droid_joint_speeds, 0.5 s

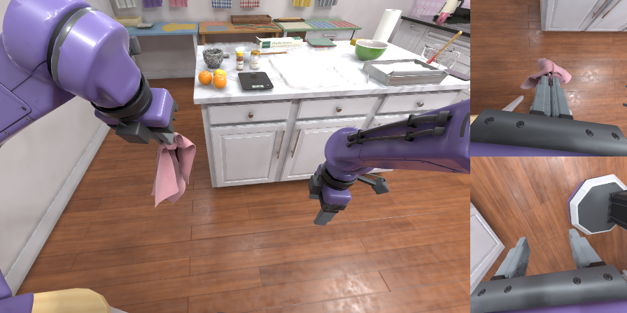R joints 167 -9 6 122 25 -51 -76, 413 -188 930, 1 1 -100, -100 1 -1, 66. L joints 112 52 115 122 43 140 16, 408 171 1152, 48 0 -88, 0 -100 0, 5. Torso joints 671. Base. Head 5 45. Camera 125 8 1390, 71 6 -70, 9 -100 0

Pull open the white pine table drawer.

[0.04, 0.00, 0.01, 0.03, 0.00, 0.01, 0.00, 0.30, 0.01, 0.01, 0.01, 0.03, 0.01, 0.02, 0.01, 0.93, 0.000, 0.253, 0.001, 0.009, 0.00, 0.00]
